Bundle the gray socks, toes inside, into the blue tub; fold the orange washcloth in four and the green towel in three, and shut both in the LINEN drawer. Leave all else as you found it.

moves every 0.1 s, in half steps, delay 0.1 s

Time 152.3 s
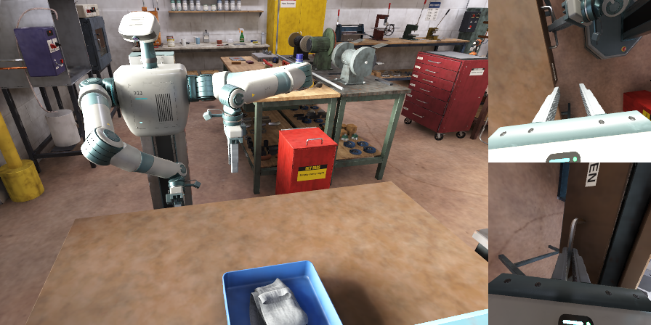C528 R440694457517558421512419443012e385601461 L491633483500600500479500598050e553561540

R495492503497500499505
R494488514497500499517
R488472544
R483454569500500500500
R474438578507500501500
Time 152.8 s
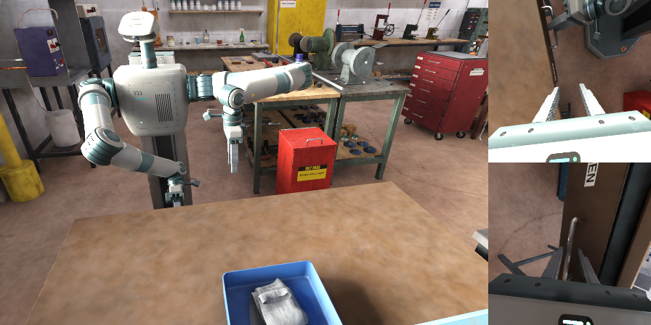C528 R439692459517557420512418444034e385600462 L490633483500600500479500598050e553561540

R464432567515502504500e493456490
R453428548525502505500
R446428534533502508505
R441426525538500510500
R441424521540500509506
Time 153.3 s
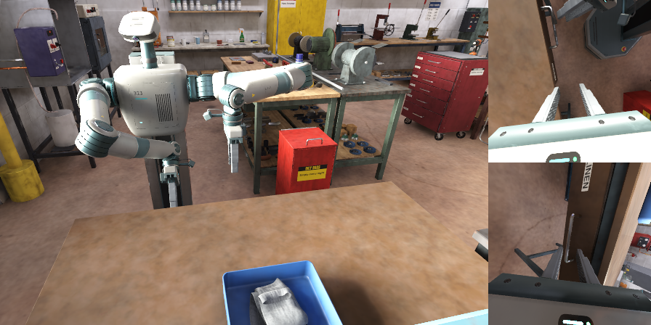C528 R432678472515568428514427433038e381591458 L491633483500600500479500598050e553561540

R442422522540500509500
R442422522540500509504
R443420524542500508500e382412483
R442420522542500508512
R443420524542500508500
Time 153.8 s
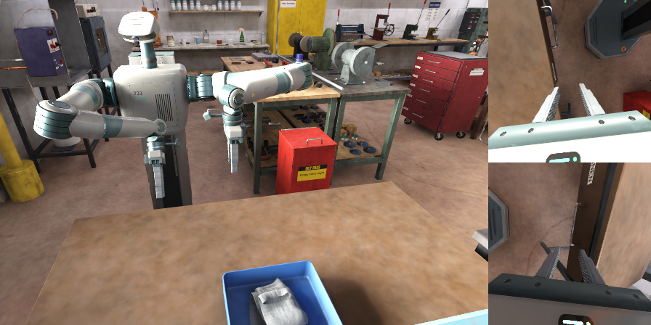C528 R419661477510587452518451415048e358572452 L491633483500600500479500598050e553561540

R445424523539500507500
R462446517527500504500
R480470510
hold
hold
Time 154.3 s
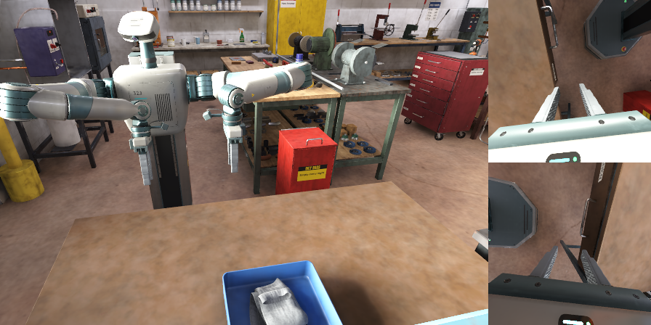C528 R409648481506596474520473406060e338560452 L490633483500600500479500598050e553561540

hold
hold
hold
R496500500
R494500501
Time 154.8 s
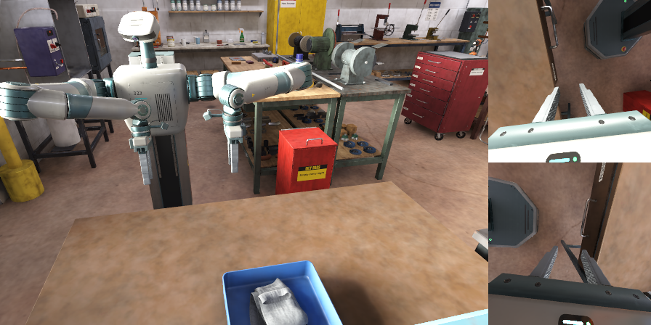C528 R409648481506596474520474406060e338560452 L491633483500600500479500598050e553561540

hold
R496498502
hold
hold
hold
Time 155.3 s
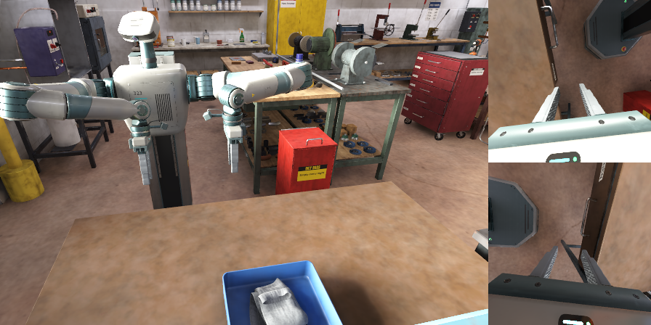C528 R409648481506596474520474406060e338560452 L491633483500600500479500598050e553561540

hold
hold
hold
hold
hold
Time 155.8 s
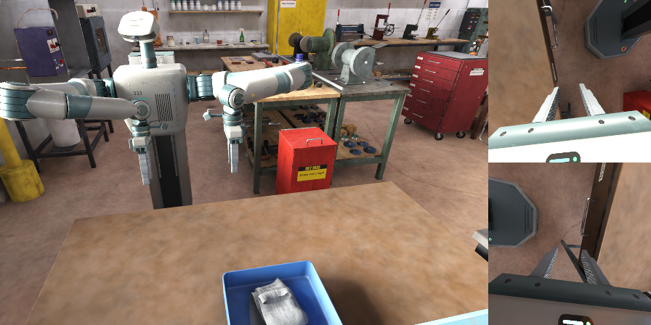C528 R409648481506596474520474406060e338560452 L491633483500600500479500598050e553561540

done
